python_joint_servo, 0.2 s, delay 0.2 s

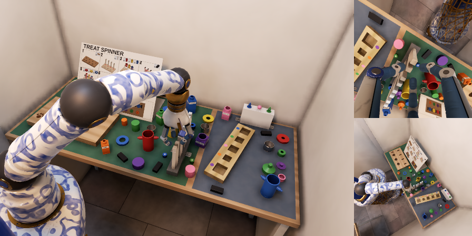R joints -69 -40 -118 97 -38 67 -104, 234 -441 167, 1 -1 -100, 42 91 -1, 34, tips 0 -27 146, 20 12 146, -20 12 146. Torso joints 530. Base. Camera -414 -340 838, 74 -12 -66, -12 -99 5
arm.servo_j([-1.198, -0.699, -2.057, 1.685, -0.668, 1.164, -1.816])
arm.gripper.move(0.034)
arm.move_thumb(0.000, -0.027, 0.146)
arm.move_index(0.020, 0.012, 0.146)
arm.move_middle(-0.020, 0.012, 0.146)
torso.move(0.530)
base.move(0.000, 0.000, 0.000)

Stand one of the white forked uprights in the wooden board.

arm.servo_j([-1.230, -0.756, -2.123, 1.746, -0.734, 1.058, -1.770])
arm.gripper.move(0.038)
arm.move_thumb(0.000, -0.027, 0.147)
arm.move_index(0.024, 0.013, 0.147)
arm.move_middle(-0.024, 0.013, 0.147)
